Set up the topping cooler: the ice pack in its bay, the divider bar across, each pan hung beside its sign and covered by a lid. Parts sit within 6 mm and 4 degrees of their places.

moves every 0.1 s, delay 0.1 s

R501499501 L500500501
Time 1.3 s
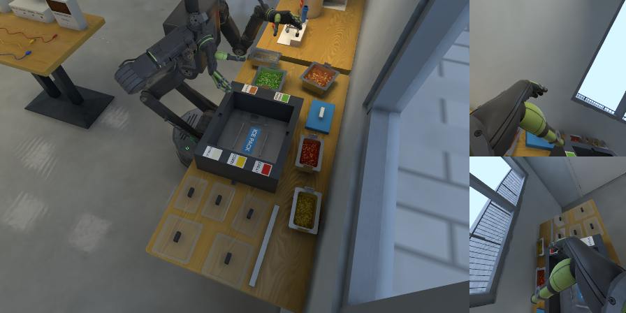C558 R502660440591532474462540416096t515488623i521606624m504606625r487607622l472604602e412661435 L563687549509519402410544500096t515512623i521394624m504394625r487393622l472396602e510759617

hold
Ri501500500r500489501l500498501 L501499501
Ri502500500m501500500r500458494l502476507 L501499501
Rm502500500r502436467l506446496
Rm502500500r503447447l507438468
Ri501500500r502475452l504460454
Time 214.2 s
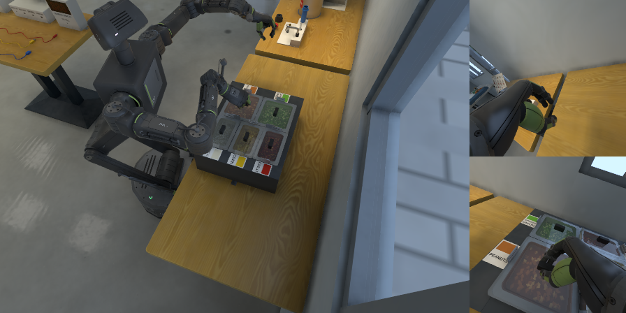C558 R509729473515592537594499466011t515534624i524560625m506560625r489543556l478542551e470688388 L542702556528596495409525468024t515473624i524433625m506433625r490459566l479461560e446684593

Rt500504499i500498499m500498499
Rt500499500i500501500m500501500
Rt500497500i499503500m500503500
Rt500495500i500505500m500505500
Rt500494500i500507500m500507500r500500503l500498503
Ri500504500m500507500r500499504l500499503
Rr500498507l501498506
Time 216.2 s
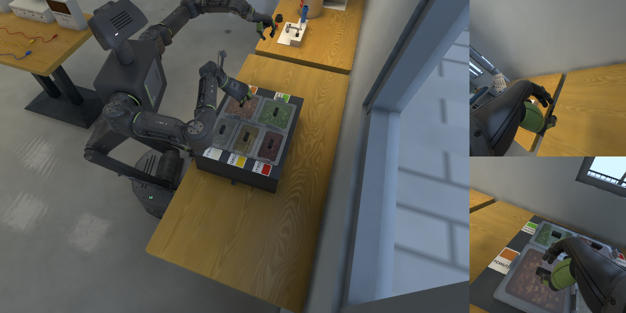C558 R509719473514592536594499466026t515526624i523567625m506567625r490540566l479539560e470683389 L542702556528596495409525468024t515473624i524433625m506433625r490459566l479461560e446684593

R503492455496503499500e486494469
R504491449496503499500m500504500e482496465
R504491446496503499500e478497462
R504491445496503499500e475497463
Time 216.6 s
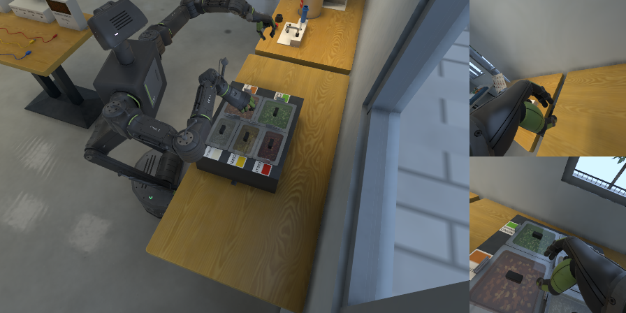C558 R511716453517594531592496462049t515515624i523579625m506579625r490540566l479539560e464681376 L542701556528596495409525468024t515473624i524433625m506433625r490459566l479461560e446684593

R504490445495503499500e473497464
R503491445495503499500e472497468
R504491445495503499500
R504491445495503499500
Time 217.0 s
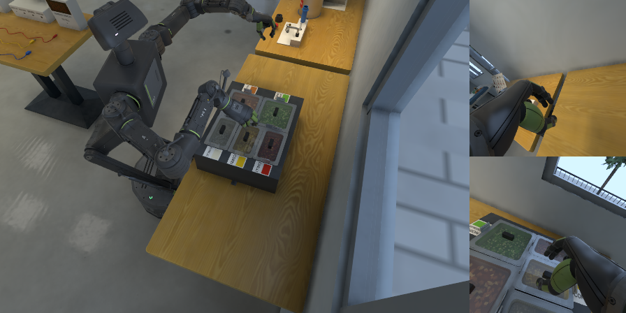C558 R513713430520595523590491458050t515515624i523579625m506579625r490540566l479539560e452679360 L542701556528596495409525468024t515473624i524433625m506433625r490459566l479461560e446684593

R504491445495503498500
R504491445496503498500
R504491445496503499500
R504491446495503499500e472499483
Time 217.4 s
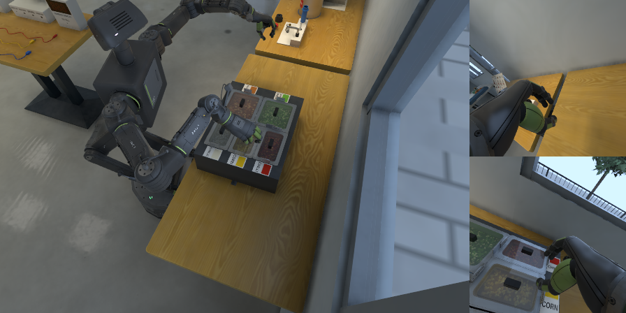C558 R516709406523596516588486455050t515515624i523579625m506579625r490540566l479539560e439681349 L542701556528596495409525468024t515473624i524433625m506433625r490459566l479461560e446684593

R504491446495503499500e474499486
R504491446495503499500e476501488
R504492446495503499500e477503489
R504492446496504498500e479503491
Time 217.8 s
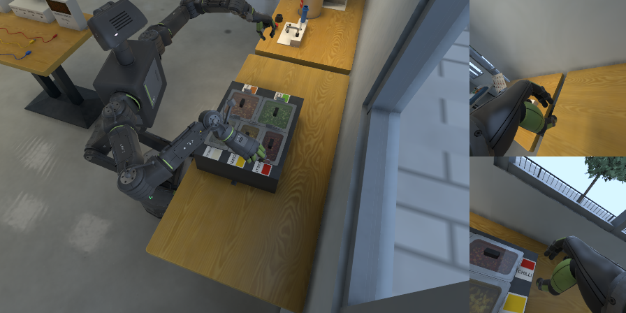C558 R518706382525596508586482453050t515515624i523579625m506579625r490540566l479539560e428681343 L542701556528596495409525468024t515473624i524433625m506433625r490459566l479461560e446684593

R503492448496504498500e482502493
R503492452496503499500
R502493462496502499500
R502495473
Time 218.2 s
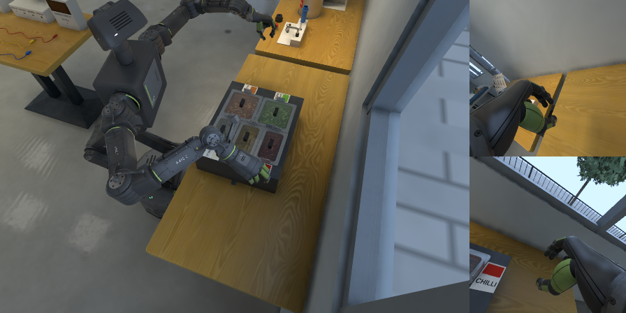C558 R520702360527596502583477450050t515515624i523579625m506579625r490540566l479539560e420682340 L542701556528596495409525468024t515473624i524433625m506433625r490459566l479461560e446684593

R500497486
R499499496499501500500
R499499501
hold
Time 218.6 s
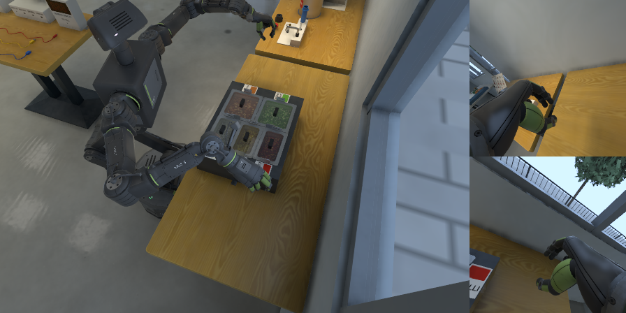C558 R520702355528596500583476449050t515515624i523579625m506579625r490540566l479539560e418682339 L542701556528596495409525468024t515473624i524433625m506433625r490459566l479461560e446684593

hold
hold
R499499501
R500499502
hold
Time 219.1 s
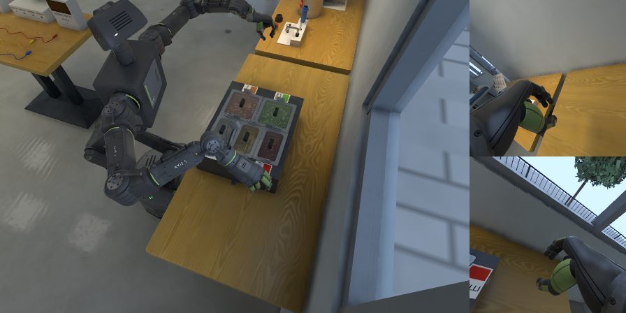C558 R520702355527596499583476449050t515515624i523579625m506579625r490540566l479539560e418682339 L542701556528596495409525468024t515473624i524433625m506433625r490459566l479461560e446684593

hold
hold
hold
hold
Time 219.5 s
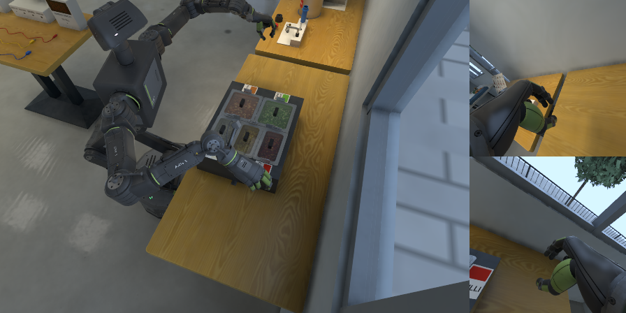C558 R520702356527596499583476449050t515515624i523579625m506579625r490540566l479539560e419682339 L542701556528596495409525468024t515473624i524433625m506433625r490459566l479461560e446684593

hold
hold
hold
hold
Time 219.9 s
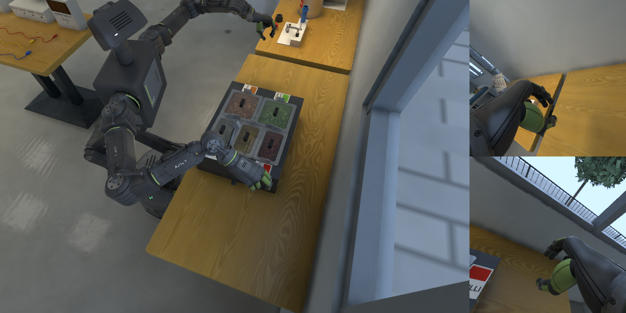C558 R520702356527596499583476449050t515515624i523579625m506579625r490540566l479539560e419682339 L542701556528596495409525468024t515473624i524433625m506433625r490459566l479461560e446684593

done
